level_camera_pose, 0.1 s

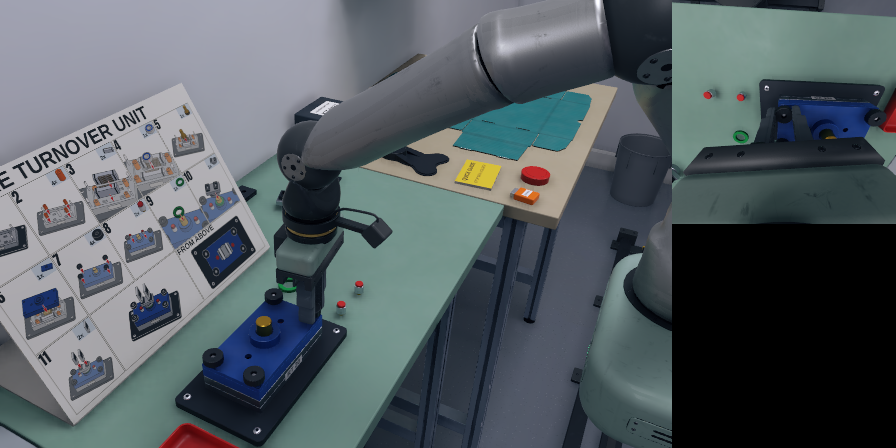R -26 538 629, -1 100 0, -35 0 -94, 22. Base. Camera 1467, 1 54 84, 100 -1 0
R494635407499600500465500406022 B500500500

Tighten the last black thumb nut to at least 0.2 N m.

R494635407499600500465500406000
